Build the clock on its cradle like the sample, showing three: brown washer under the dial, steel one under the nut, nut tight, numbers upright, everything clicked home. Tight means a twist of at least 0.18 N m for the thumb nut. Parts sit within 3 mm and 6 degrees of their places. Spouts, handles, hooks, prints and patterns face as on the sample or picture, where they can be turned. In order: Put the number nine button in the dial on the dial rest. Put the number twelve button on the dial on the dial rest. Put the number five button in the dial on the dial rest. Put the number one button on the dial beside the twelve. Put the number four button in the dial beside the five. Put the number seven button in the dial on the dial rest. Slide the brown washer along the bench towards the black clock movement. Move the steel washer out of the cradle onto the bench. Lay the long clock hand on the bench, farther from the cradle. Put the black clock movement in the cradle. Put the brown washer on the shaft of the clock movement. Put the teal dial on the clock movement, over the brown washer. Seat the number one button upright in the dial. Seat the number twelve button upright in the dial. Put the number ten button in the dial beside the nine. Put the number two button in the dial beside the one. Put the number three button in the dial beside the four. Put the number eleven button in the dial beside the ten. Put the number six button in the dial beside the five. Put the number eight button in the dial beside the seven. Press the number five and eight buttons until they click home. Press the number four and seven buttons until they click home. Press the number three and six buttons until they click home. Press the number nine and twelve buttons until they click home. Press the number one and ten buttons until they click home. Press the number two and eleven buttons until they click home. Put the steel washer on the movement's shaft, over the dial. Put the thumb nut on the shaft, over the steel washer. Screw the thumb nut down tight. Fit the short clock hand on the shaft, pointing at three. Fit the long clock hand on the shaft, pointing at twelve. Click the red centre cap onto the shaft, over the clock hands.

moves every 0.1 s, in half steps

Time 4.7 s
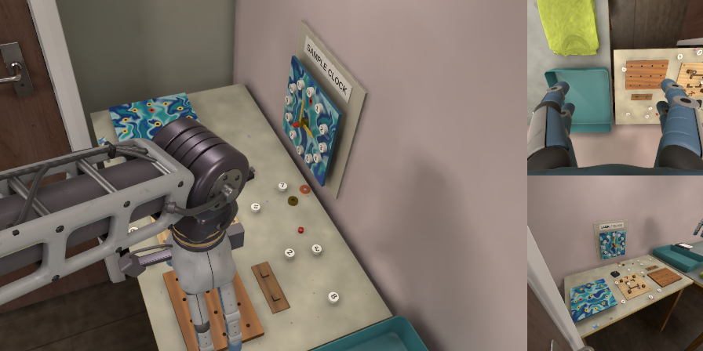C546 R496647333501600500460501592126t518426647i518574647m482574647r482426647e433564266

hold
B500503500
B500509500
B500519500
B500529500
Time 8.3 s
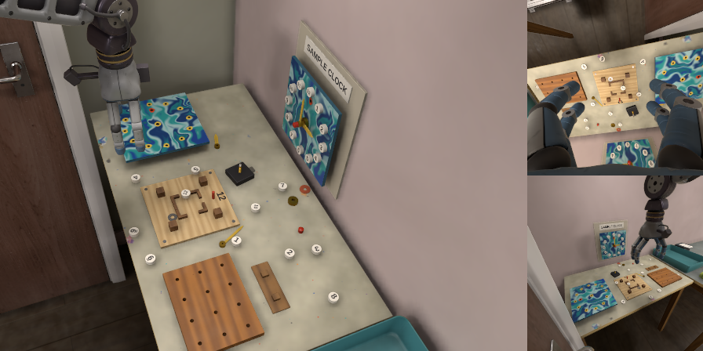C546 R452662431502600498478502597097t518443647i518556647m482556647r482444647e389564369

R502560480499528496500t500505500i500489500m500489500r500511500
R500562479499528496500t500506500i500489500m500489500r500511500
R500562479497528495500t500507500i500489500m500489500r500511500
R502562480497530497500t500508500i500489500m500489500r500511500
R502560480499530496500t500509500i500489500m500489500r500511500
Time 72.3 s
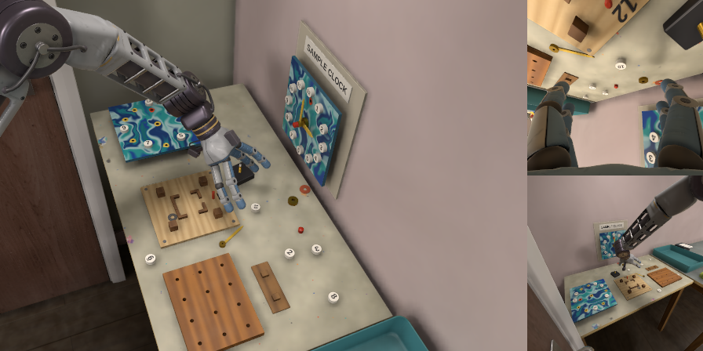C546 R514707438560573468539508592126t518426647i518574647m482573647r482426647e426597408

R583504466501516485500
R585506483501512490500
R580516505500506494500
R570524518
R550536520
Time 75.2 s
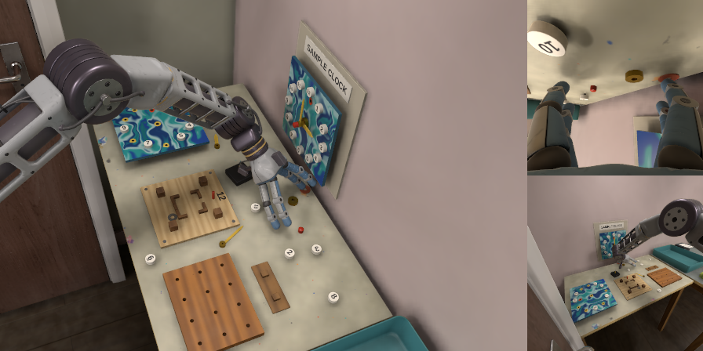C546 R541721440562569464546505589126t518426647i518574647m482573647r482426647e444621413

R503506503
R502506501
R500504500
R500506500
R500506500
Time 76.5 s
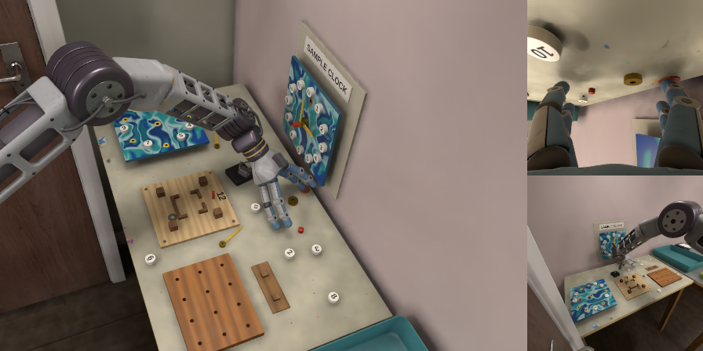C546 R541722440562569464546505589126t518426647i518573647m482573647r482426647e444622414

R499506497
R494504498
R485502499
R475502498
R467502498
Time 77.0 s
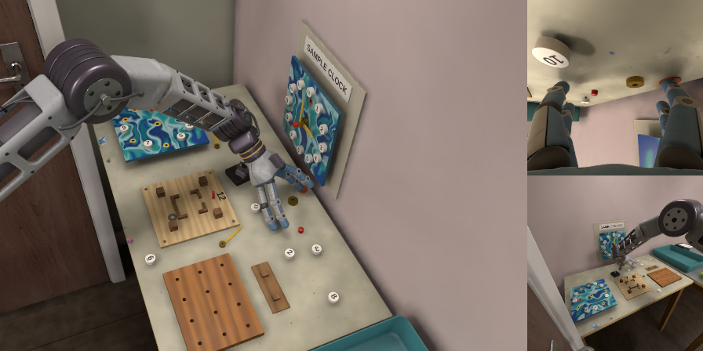C546 R539723440563569464546504589126t518426647i518574646m482573647r482426647e443620414

R463502497i500499501
R461502496
R459502495
R459502495i500497501
R463502497
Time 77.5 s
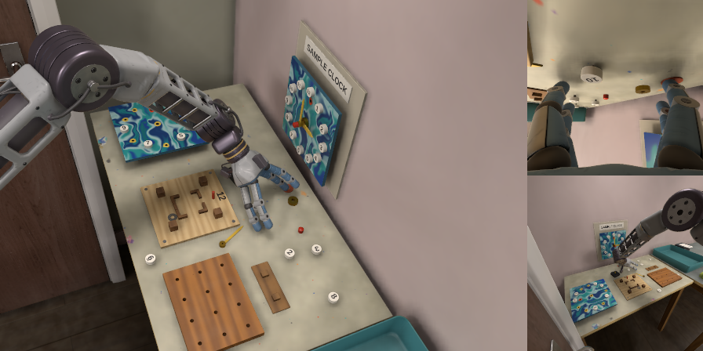C546 R529723439563569465546504589126t518426647i518575646m482573647r482426647e439615414

R470502496
R478502497i500497501
R484500497
R492492499
R497482501
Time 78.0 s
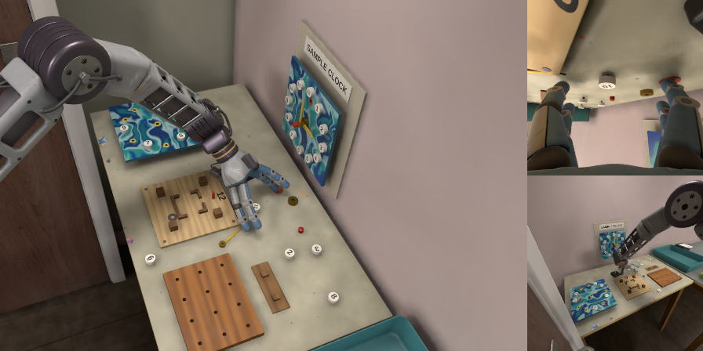C546 R524722439563569465546504589126t518426647i518573647m482573647r482426647e436612414

R500484500
Ri500501500
hold
hold
R500490500
R495480503501496503500
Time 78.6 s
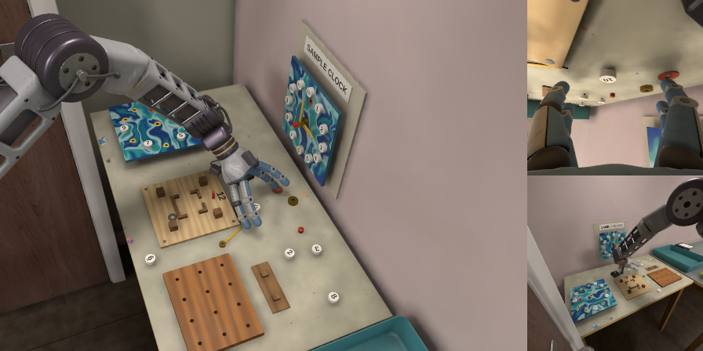C546 R524720438562569464546505589126t518426647i518573647m482573647r482426647e436611414

R471474505504490506500
R441480506506484506500
R410486511508476507500
R393492514508472509500
R382492514510468509500
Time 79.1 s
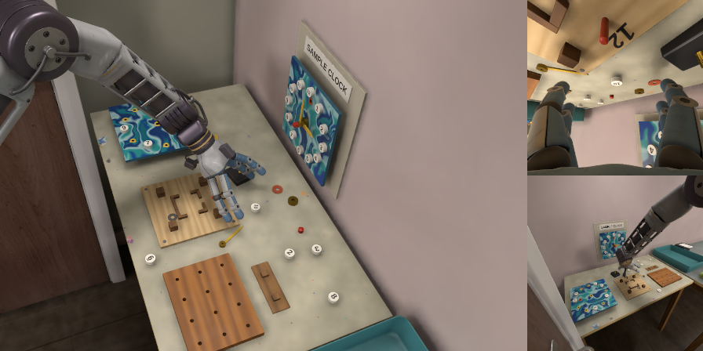C546 R508715441563574478531502595126t518426647i518573647m482573647r482426647e426598410

R380494514510466509500
R380492514510466508500
R384494515508468507500
R397496513507474504500
R415498510508478502500
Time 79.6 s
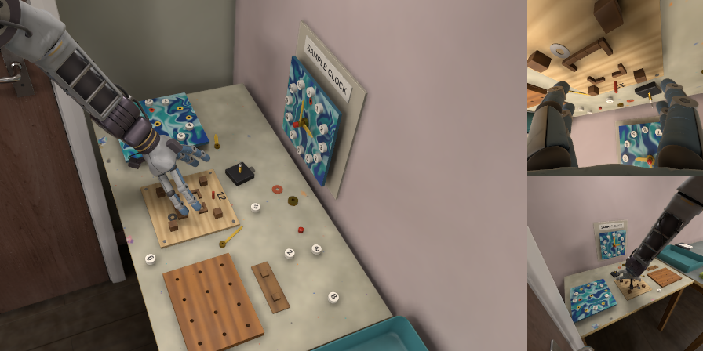C546 R481714446562578500505496600126t518426647i518573647m482573647r482426647e410585405

R443502507506486502500
R465504505502492501500
R484504503
R494502500500498500500
hold
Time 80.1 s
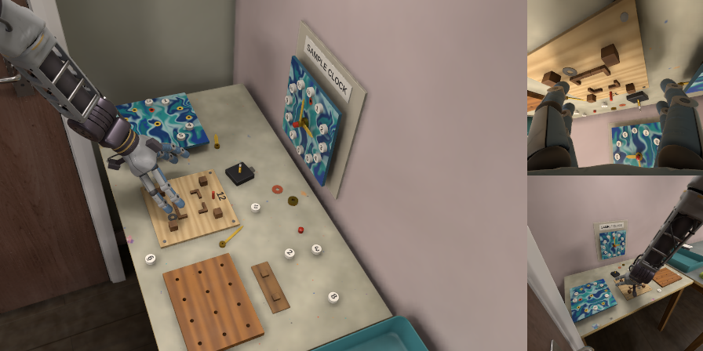C546 R470714447562578508496493600126t518426647i518573647m482573647r482426647e406582405

hold
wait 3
R502502501
R502506501
R501510503
R501510503
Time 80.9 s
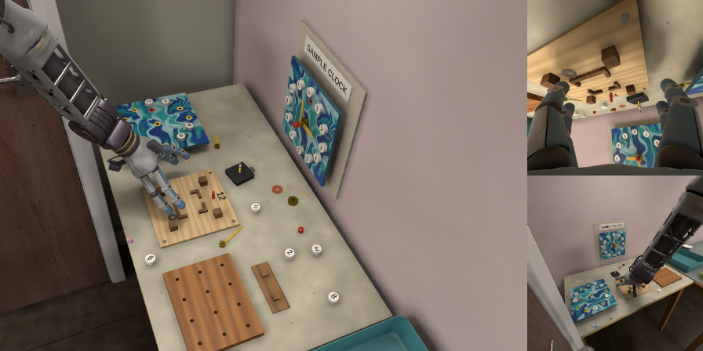C546 R470716447562578508496493600126t518426647i518573647m482573647r482426647e407583405

R501510503
R502510501
R502510501
R502508501
R502508501
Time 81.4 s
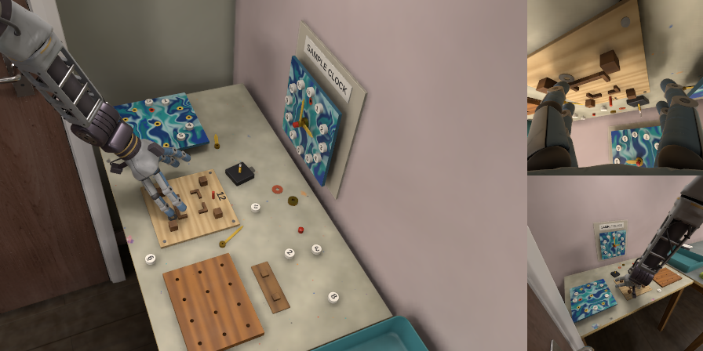C546 R471718448562578508496493600126t518426647i518573647m482573647r482426647e408585407

R500506500
R500506500
R500504500
R500506500
R500506500
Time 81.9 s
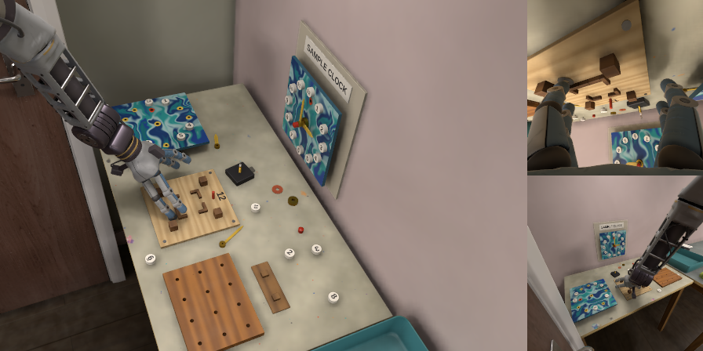C546 R471719448562578508496493600126t518426647i518573647m482573647r482426647e409586408

R500506500
R500506500
R500506500
R500500500
Rt501501500
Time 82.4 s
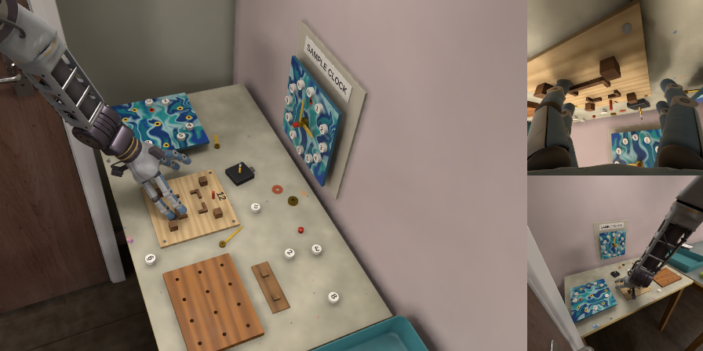C546 R471720448562578507496494600126t518426647i518573647m482573647r482426647e409586409

hold
hold
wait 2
R500502500
R500504500
R494504498
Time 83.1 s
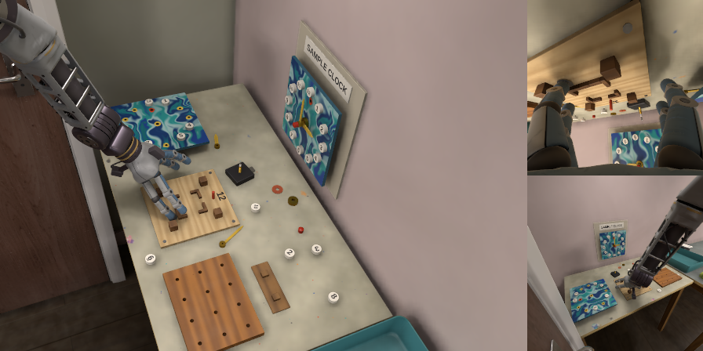C546 R471720448562578507496494600126t518426647i518573647m482573647r482426647e409586408

R488504498t501501500
R480504498
R476502496
R472502495
R474502496
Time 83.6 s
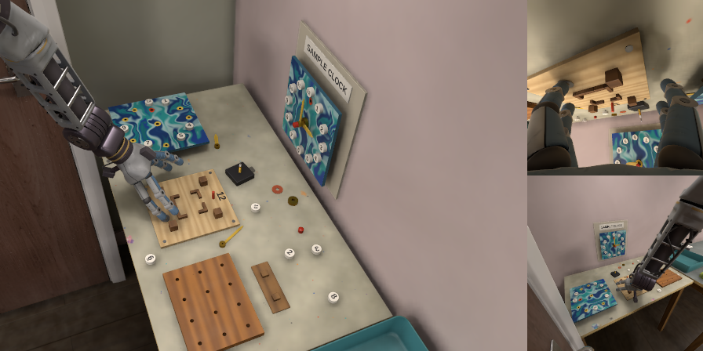C546 R465720447562578507496494600126t518426646i518573647m482573647r482426647e407585409

R480502498
R486500498t502502501
R492492499
R497482501
R500484500
